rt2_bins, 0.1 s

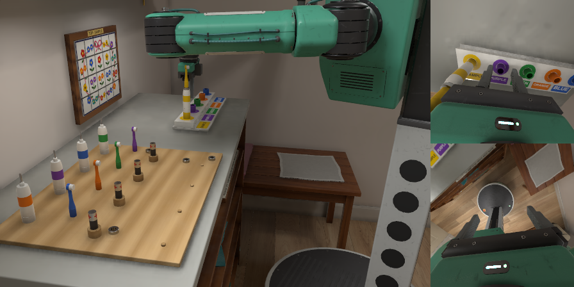R 302 -158 336, 0 0 -100, 0 -100 0, 110. L 601 114 83, 0 1 -100, 38 -93 -1, 42. Base. Camera -154 1152 426, 49 -79 -38, -85 -53 2

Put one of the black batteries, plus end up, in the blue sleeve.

0 128 128 128 128 128 128 0 136 135 141 128 128 128 158 128 128 128
